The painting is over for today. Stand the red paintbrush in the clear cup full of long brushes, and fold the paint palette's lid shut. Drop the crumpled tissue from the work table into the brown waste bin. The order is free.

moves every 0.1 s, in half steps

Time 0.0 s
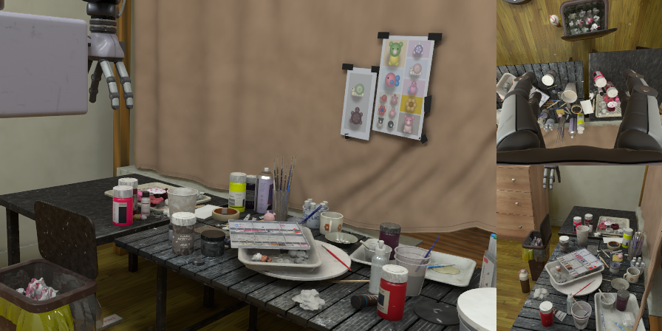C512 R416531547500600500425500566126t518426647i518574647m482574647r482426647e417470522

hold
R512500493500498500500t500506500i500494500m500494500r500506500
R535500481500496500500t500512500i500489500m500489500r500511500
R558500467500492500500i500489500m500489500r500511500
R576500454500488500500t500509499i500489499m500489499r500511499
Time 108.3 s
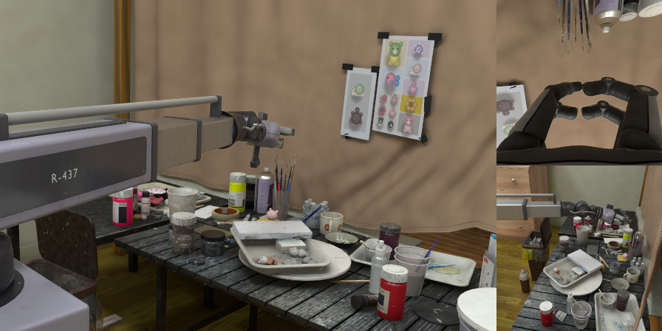C512 R519559607541526588409503541000t500498647i518512609m482511608r482489608e485542530

R467562494466496502500t500503500
R466562493464494502500t500501500
R465562493464494502500
R464560496465494504500
R465558495465492504500
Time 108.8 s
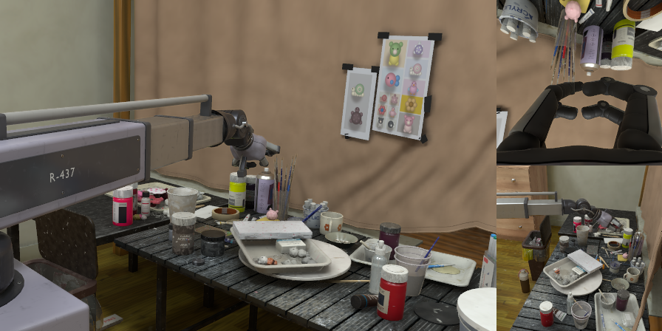C512 R510576605536554576407513534000t500500647i518512609m482511609r482489608e479542534

R465556495463490505500
R465552495465490504500
R465548495466490506500
R465546495466490506500
R466542497466490506500
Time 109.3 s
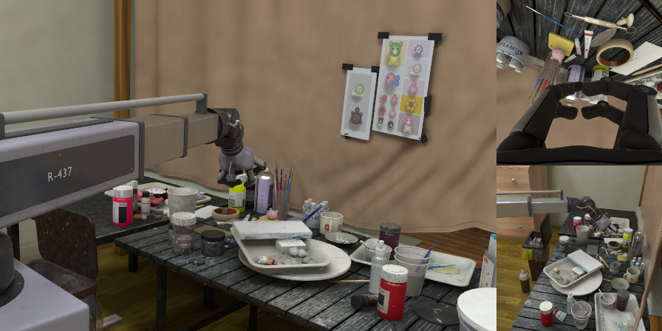C512 R500590603526578557404518519000t500500647i518512609m482511609r482489608e476542544

R466538497466490508500
R465536495466488508500
R466532497466488508500
R466528497467488510500
R466524497468486512500
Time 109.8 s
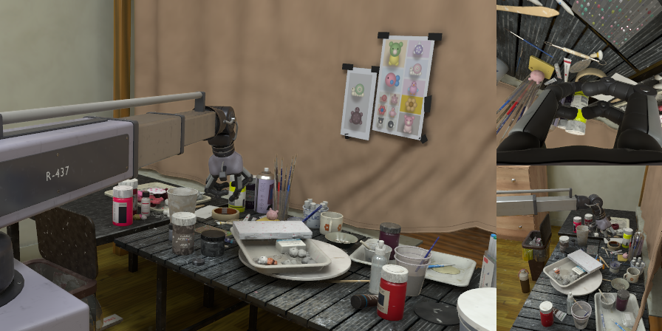C512 R490600601515593532401515503000t500500647i518512609m482511609r482489608e474542557

R465520495468486512500
R466514497468486512500
R469510498470486511500
R473506498473488509500
R480504498480492509500
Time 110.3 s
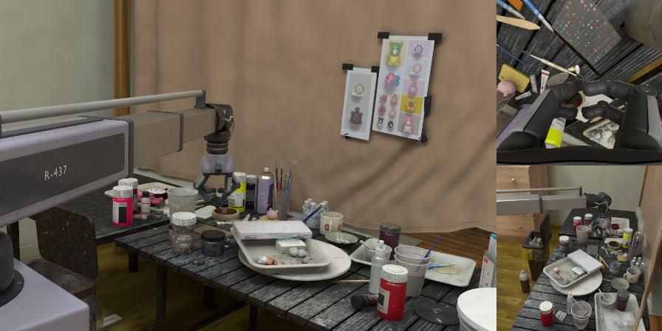C512 R481604599503600506401504487000t500500647i518512609m482511609r482489608e472542572

R486500497487496505500
hold
hold
hold
R500504500
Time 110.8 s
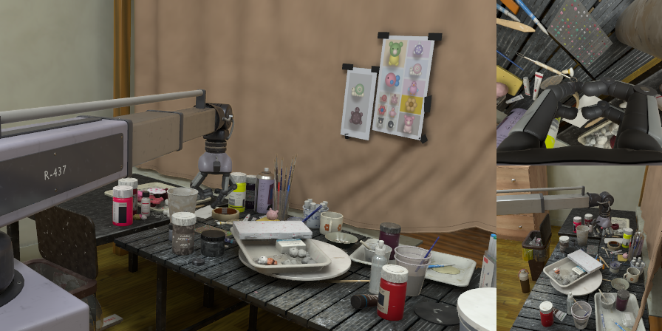C512 R479604599501600500401501486000t500500647i518512609m482511609r482489608e472542575

R500516500e502516499
R501532502e503532501
R501544502e503542501
R500546500e502544499
R500536500e502536499
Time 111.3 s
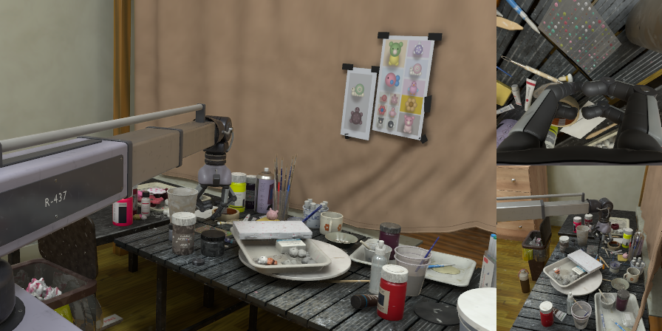C512 R479614599500600500401500486000t500500647i518512609m482511609r482489608e472551575

R500518500e502518499
hold
hold
hold
R505500496t501498501
R511500491499500503500
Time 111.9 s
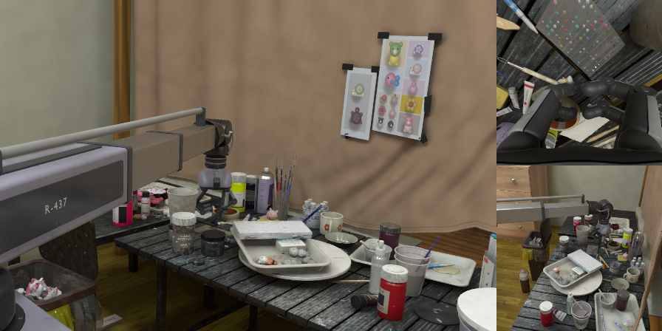C512 R480615599501600500401501486000t500502646i518512609m482511609r482489608e473553574

R514500487t501497502
R514500487
R514502487t500497502
R516502487
R514500487
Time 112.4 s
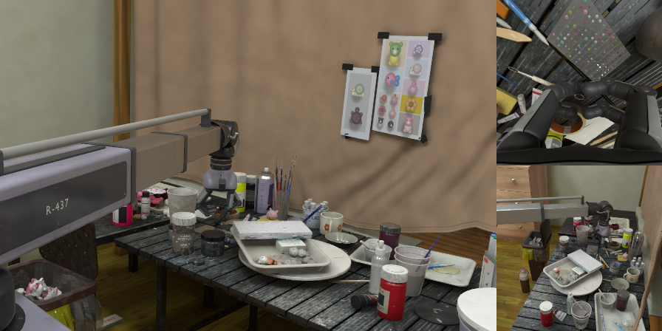C512 R483615596499600500401499486000t500503646i518512609m482511609r482489608e476553572

R516500487
hold
R503500497t501494503
hold
Rt501493503
hold
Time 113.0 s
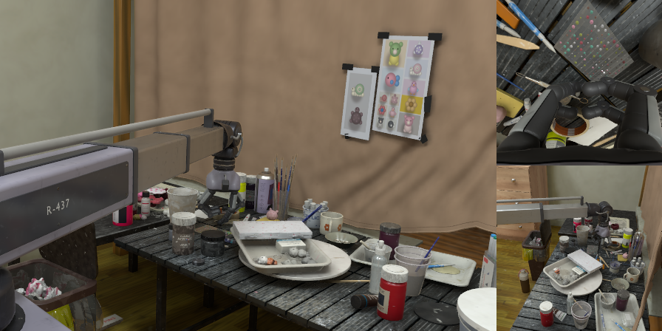C512 R485615594499600500401499486000t500502646i518512609m482511609r482489608e478553570

R502490499t501493503e499488498
R502474499t501493504e499472498
R500458500t500498501e499462498
R498454501t500503499e497456499
R498458501t499504498e497458499
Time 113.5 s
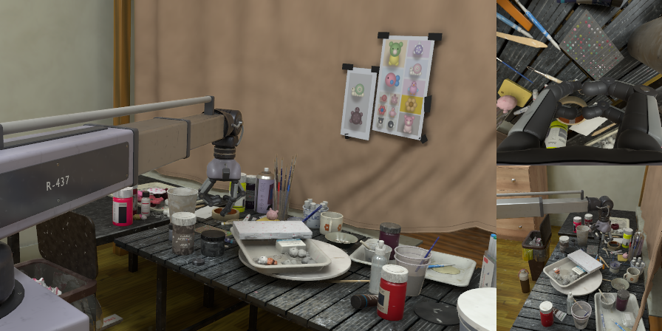C512 R485607594499600500401499486000t501496649i518512609m482511609r482489608e478546570

R501474502t500504498e500474500
hold
R500500500
hold
hold
R501500502502508499500
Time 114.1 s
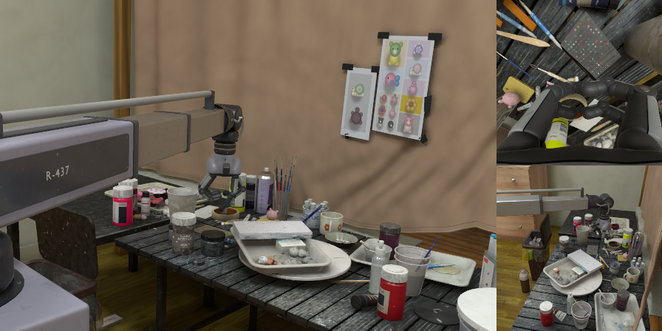C512 R485604594499600500401499486000t500500647i518512609m482511609r482489608e478542570

R502500504502518499500
R502500506500526500500
R502500510500532500500
R502500510500536500500
R504500509500536500500
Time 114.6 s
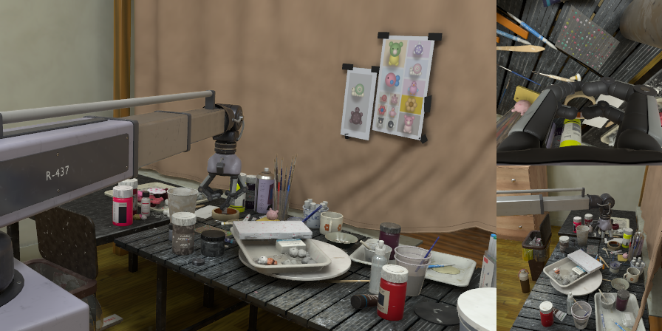C512 R486604596500600500401500512000t500500647i518512609m482511609r482489608e478542571

R503500507500534500500
R503500507500532500500
R502500506500526500500
R502500504500518500500
R501500502500510500500
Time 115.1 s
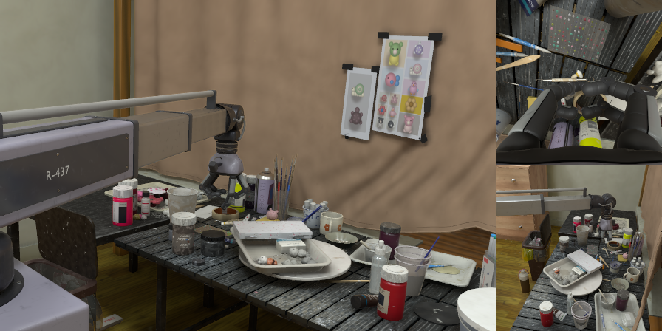C512 R486604597500600500407500536000t500500647i518512609m482511609r482489608e479542573

hold
hold
hold
R500510500e498510501
R500526500e498526501
R498540501e498538501
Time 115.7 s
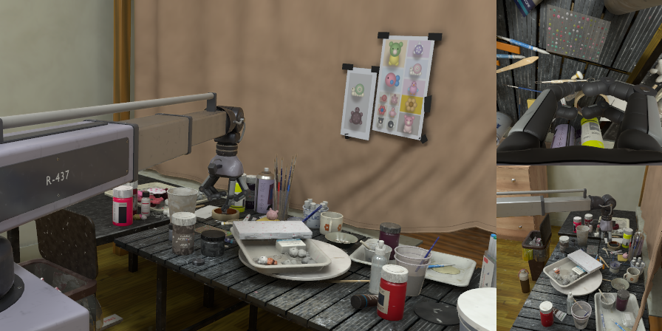C512 R486605597500600500408500539000t500500647i518512609m482511609r482489608e479545573

R500544500e498542501
R500536500e498536501
R500520500e498520501
Rt500498501
Rt500495503
